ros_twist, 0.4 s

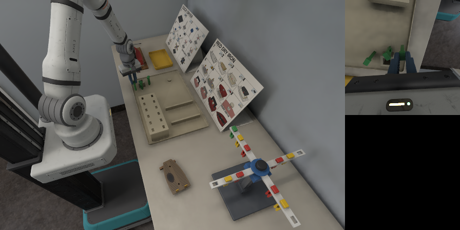R 319 343 95, -1 0 -100, -98 -22 1, 13. Base. Camera 305 -519 811, 16 60 -78, 95 -31 -4

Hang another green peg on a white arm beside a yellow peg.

twist: {linear: {x: 0.151, y: -0.168, z: 0.124}, angular: {x: 0.01, y: 0.00, z: 0.40}}
gripper: {position: 0.000}
cmd_vel: {linear: {x: 0.000, y: 0.000}, angular: {z: 0.000}}
